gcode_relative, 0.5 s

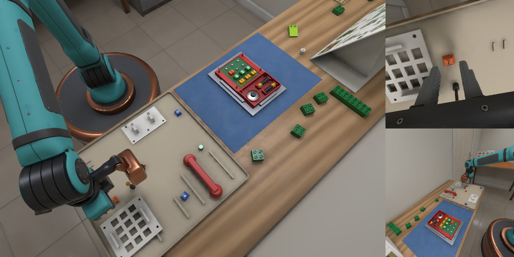R 604 -353 55, 0 0 -100, -96 27 0, 30. Camera 846 -274 646, -27 33 -91, 81 59 -3

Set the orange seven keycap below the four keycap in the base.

G91 G1 X1.0 Y-0.1 Z-14.4
